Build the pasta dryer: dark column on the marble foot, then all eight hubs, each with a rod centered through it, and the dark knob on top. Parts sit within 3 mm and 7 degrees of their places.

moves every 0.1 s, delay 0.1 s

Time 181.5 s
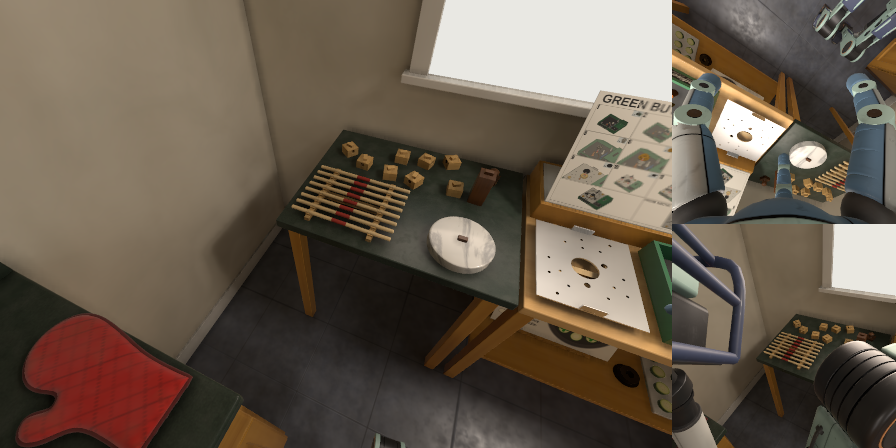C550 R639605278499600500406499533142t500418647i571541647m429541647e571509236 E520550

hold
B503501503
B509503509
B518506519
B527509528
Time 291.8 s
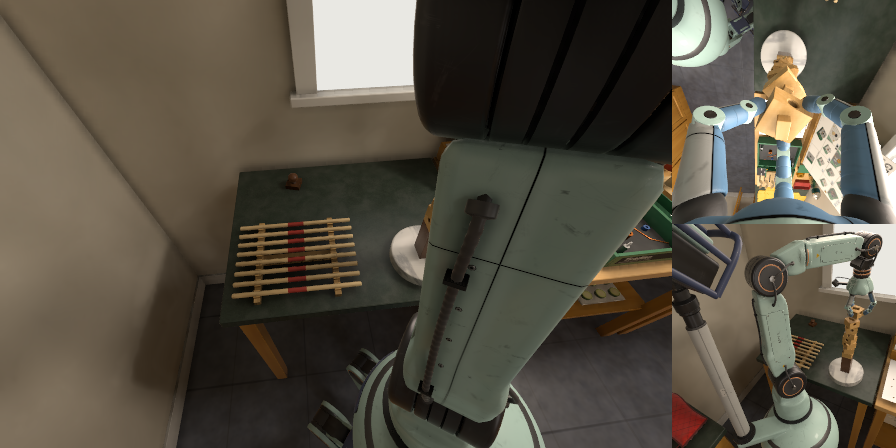C551 R566568360500600500526500597048t500469645i529516646m471516646e526506282 E448551

R496512500
R499511500
R500509500m510497497
R500505500
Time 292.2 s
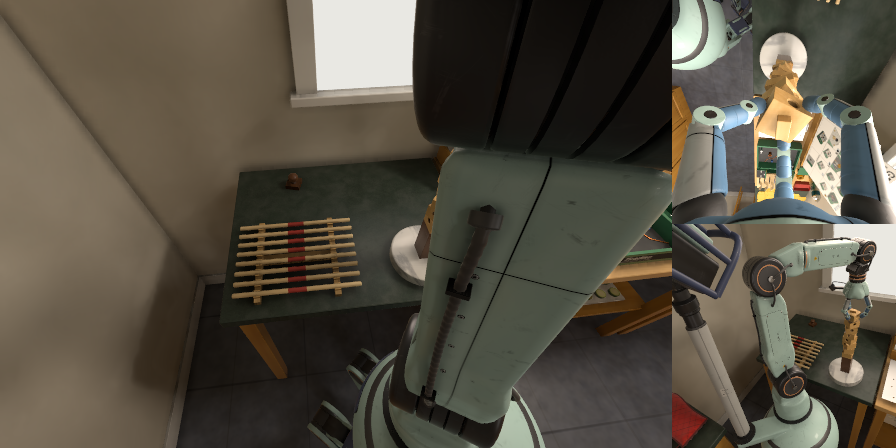C551 R563573359501600500526500597048t500469645i529516646m471516646e526506281 E448551

R500502500
hold
hold
Rt500501500i495499499m505499499
Rt500499500i499500500m501500500
Rt500498500i501501500m499501500
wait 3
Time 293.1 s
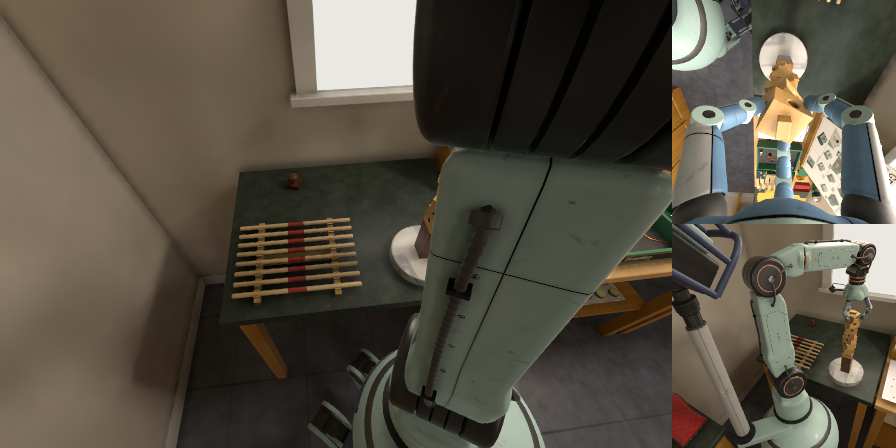C551 R563574359501600500526500597052t500467645i530517646m470517646e526506281 E448551

R500493500t500497500i503502500m497502500
R500484500i504502500m496502500
R499473501i503502500m497502500
R497467501t500504501i494498500m505497500
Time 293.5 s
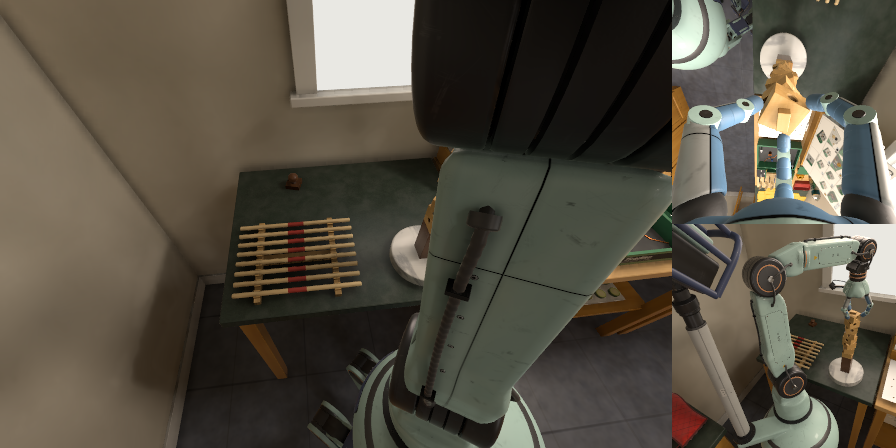C551 R563570359501600500526500597058t500465646i533518646m467518646e526506281 E448551

R489468503499499500500t500510501i489495500m510495500
R480476505499498499500t500510501m510495500
R474486506500497499500t500511500i490494500m510494500
R471496507500497499500t500502499i497498499m503498499
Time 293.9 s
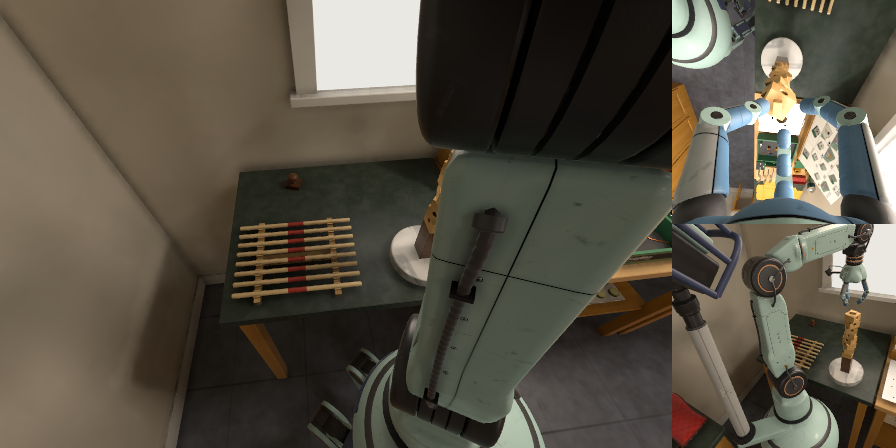C551 R557557361502600499524500597039t500474647i524514647m476514647e526506281 E448551

R469511507499497499500t500506498i493496497m507496497
R468525508499497499500t500501500i499499500m501500500
R466534508500496500500t500504499i496497499m504498499
R465537508500496500500t500505498i494497498m506497498
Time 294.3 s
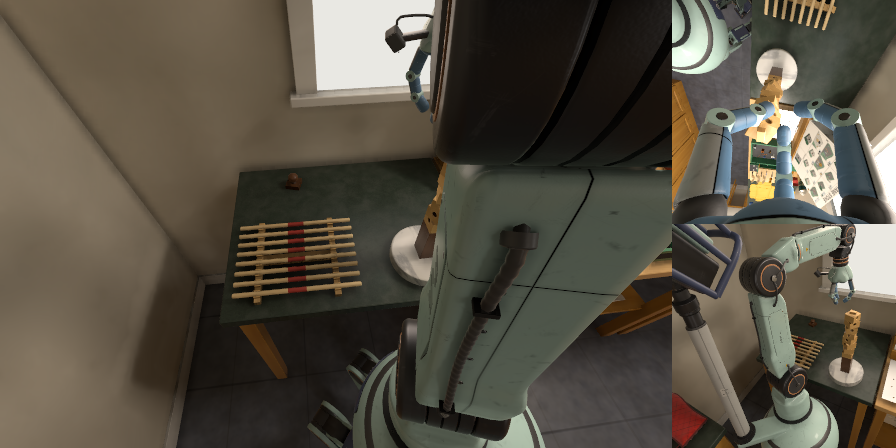C551 R544564364504600498520501598027t500479646i519511645m481511645e526506280 E448551

R464539508500496499500t500499501i500500501m499500501
R464539509500496499500t500501500i498499500m502499500
R465539509500496499500t500497502i502501502m498501502
R464539509501497499500t500503499i496498499m504498499
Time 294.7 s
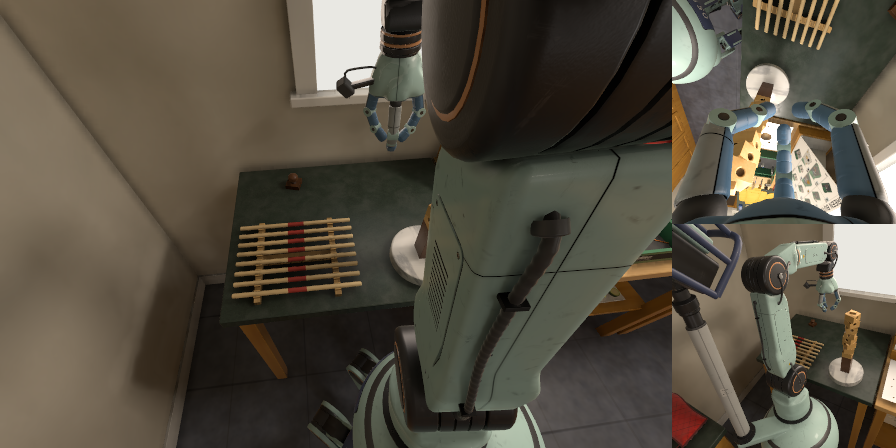C551 R528581368507600498514501599022t500481645i516509645m483510645e526506282 E448551

R464538508501497500500t500500501i500500501m500500501
R464539508500496500500t500499501i502501501m499501501
R464540509500496500500
R464540509500496499500
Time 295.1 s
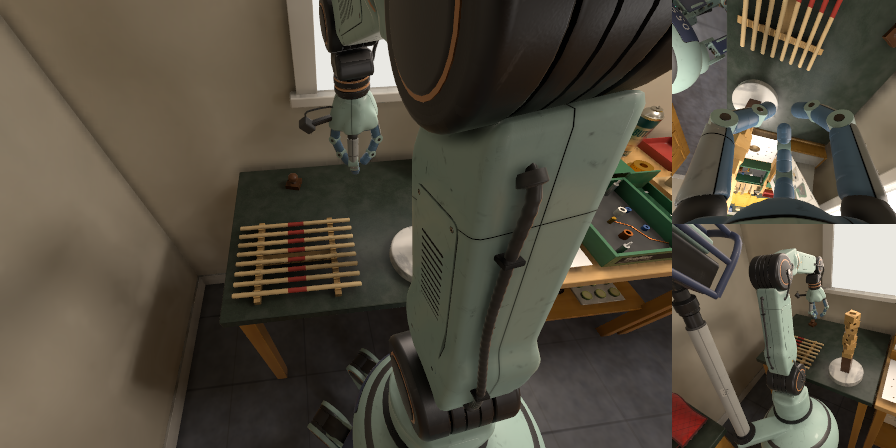C551 R512598371509600498508501600023t500480646i516509646m483510646e525507291 E448551

R465539508500496499500
R464539508500496500500
R464539509501497500500
R464540509501497499500
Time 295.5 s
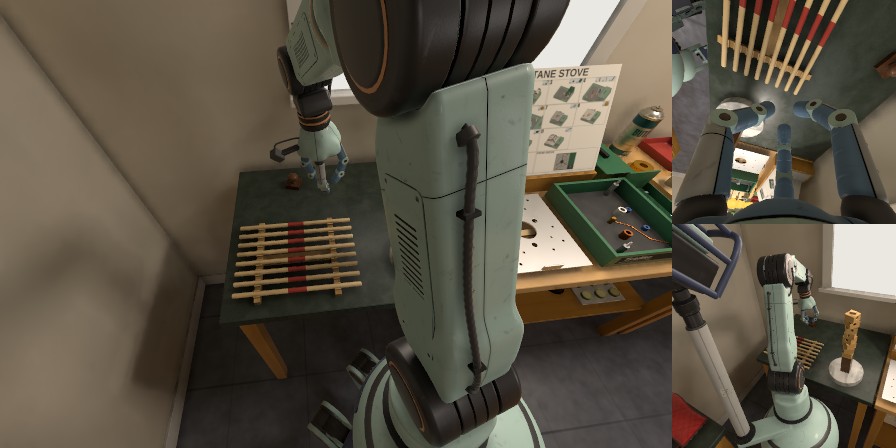C551 R497615375512599499502501600025t500480647i518510646m482510646e519512303 E448551

R465540509500496499500
R465539509500496499500
R465539509501496499500
R464539509501496499500
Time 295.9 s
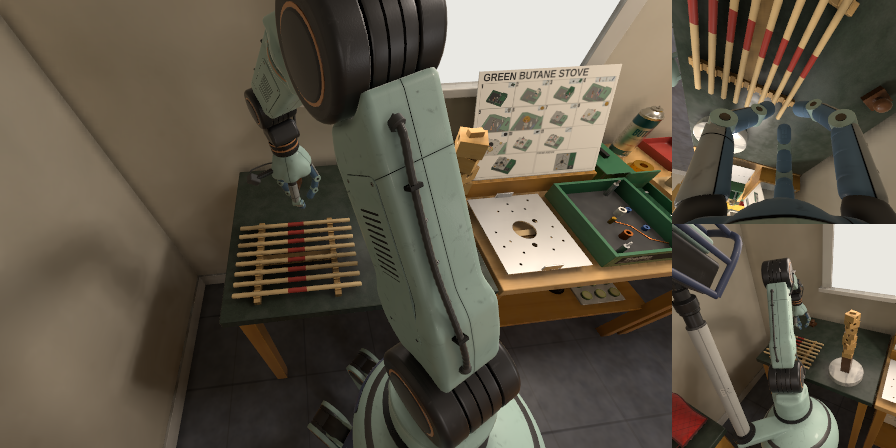C551 R481632379515599499497501600025t500480647i518510646m482510646e508520315 E448551

R465539509500496500500
R465539508500496500500
R469534508501497499500
R474530507501498499500
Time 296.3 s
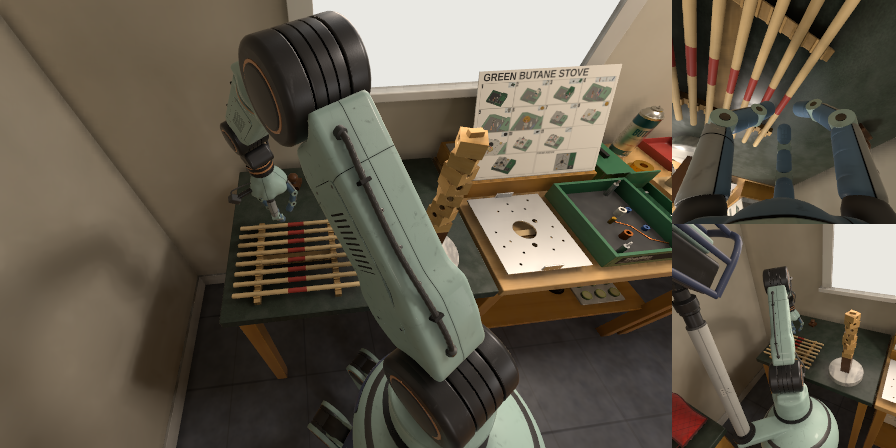C551 R466649382517599500491501600025t500480647i518510646m482510646e497533324 E448551

R481522504500498500500
R489513503
R495506502501499501500
hold
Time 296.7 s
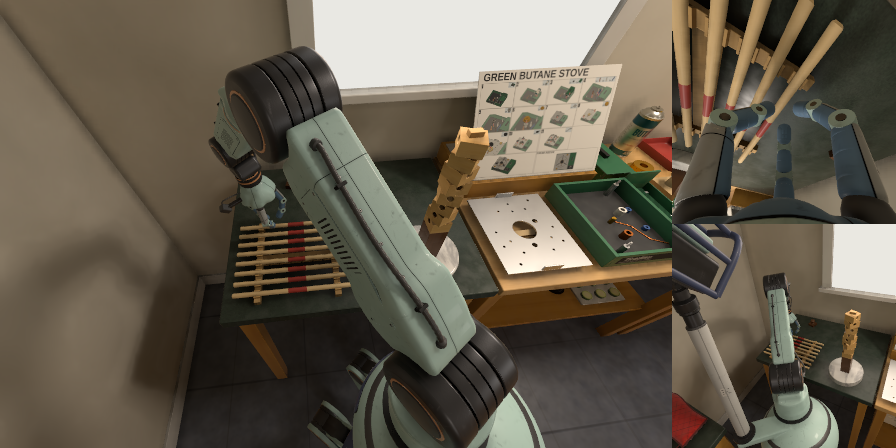C551 R459657384518598501489501599025t500480647i518510646m482510646e490542329 E448551

hold
R500499500500500500500
hold
R500500500
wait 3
R501503499
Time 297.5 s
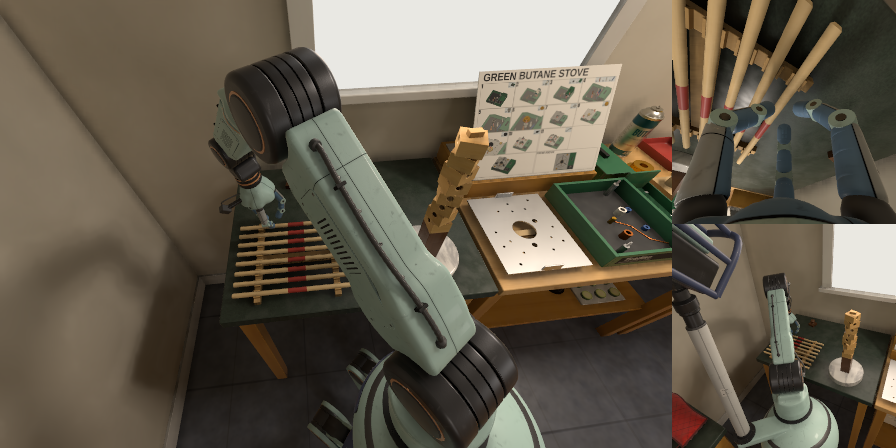C551 R458657384517598501489501599025t500480647i518510646m482510646e490542329 E448551

R502507499
R502510500
R501511500t500504500i497498500m503498500
R501509500t500505498i494497498m506496498
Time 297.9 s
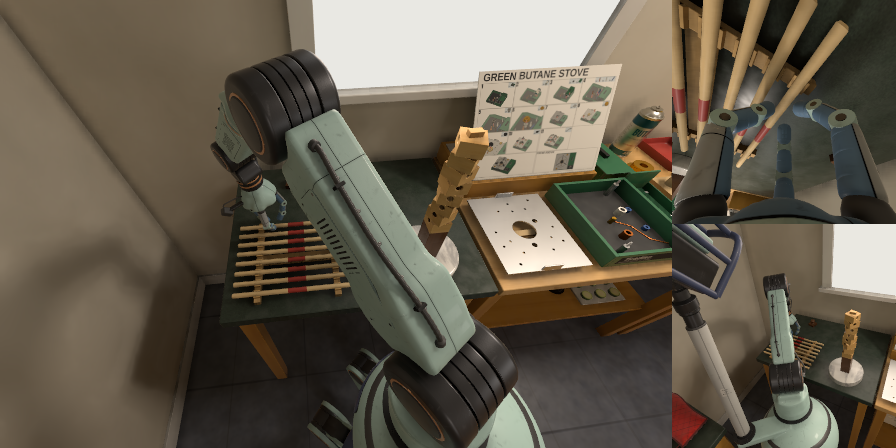C551 R459660384517598501489501599025t500480647i518510646m482510646e489543330 E448551

R500506500t500503500i497498500m503498500
R500503500t500506497i492496496m508495496
Rt500510496i489493494m511493494
Rt500513494i486491492m514491492
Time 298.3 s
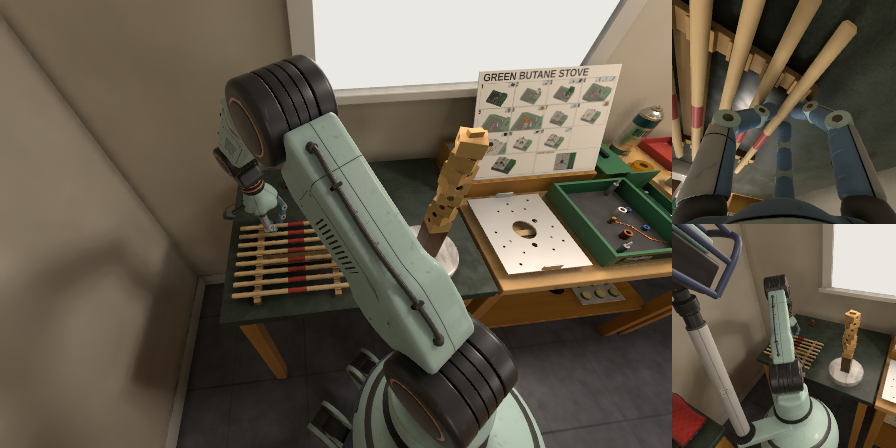C551 R459663384517598501489501599016t500483646i513508646m487508646e489545331 E448551

Rt500517491i487489491m513490491
Rt500517490m509491493
Rt500519490i491489493m510490493
Ri492488493m509489492
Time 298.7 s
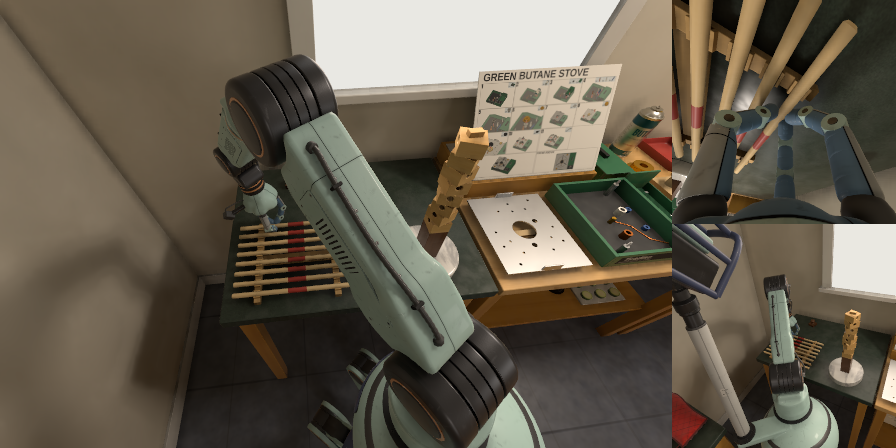C551 R459663384517598501489500599005t500485645i506507642m494506642e489545331 E448551

hold
Ri493487493m509488492
hold
R500495500m508487492
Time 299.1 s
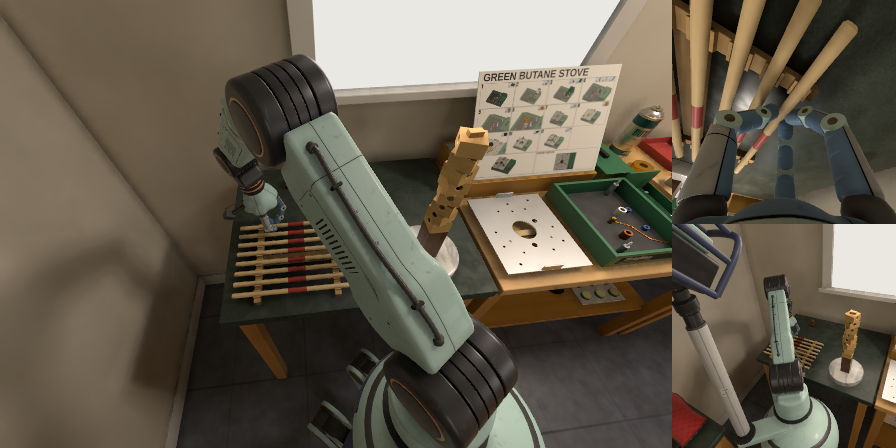C551 R459662384517599501489500599005t500485646i506506642m494506643e489544331 E448551

R500488500
R500480500i494487494m508487493
R502476498
R507476494499500499500
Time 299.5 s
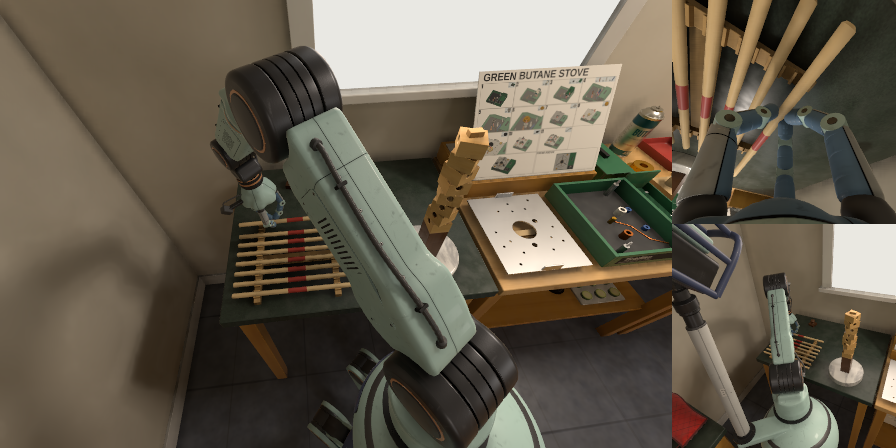C551 R459656384517599502488500599005t500485646i506506642m494506643e490542329 E448551

R512478488497500499500i495487494m507487492
R520479480495500499500
R527479474495500499500t500519489i496487495m506487493
R531479471494500499500t500517491i487491491m513491490
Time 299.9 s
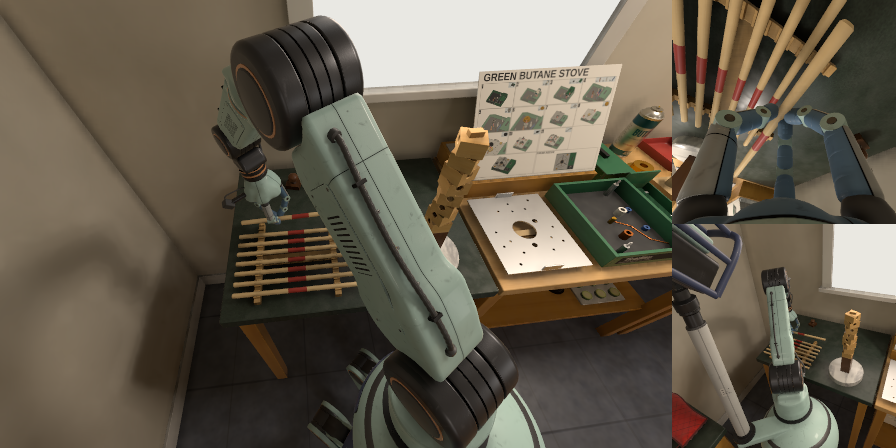C551 R466646377518598497488505599005t500485646i506505643m494505643e495534324 E448551

R532478469493500499500
R532478469493500499500
R532478469494500499500
R532477469494500499500m513490490
